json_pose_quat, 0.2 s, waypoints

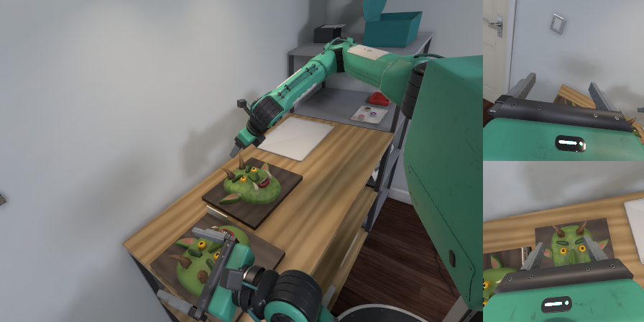R 558 -412 209, 53 -31 -79, -49 -87 0, 80. L 575 93 285, 95 -30 -7, -27 -93 23, 110. Base. Camera 374 339 688, 20 -80 -57, -98 -16 -13
{"right": {"position": [0.558, -0.412, 0.209], "rotation": [0.085, 0.914, -0.242, 0.313], "gripper": 0.080}, "left": {"position": [0.575, 0.093, 0.285], "rotation": [0.179, 0.731, -0.026, 0.658], "gripper": 0.110}, "base": [0.000, 0.000, 0.000]}

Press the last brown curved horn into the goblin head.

{"right": {"position": [0.555, -0.410, 0.213], "rotation": [0.085, 0.915, -0.242, 0.312]}, "left": {"position": [0.576, 0.093, 0.284], "rotation": [0.178, 0.732, -0.026, 0.657]}}
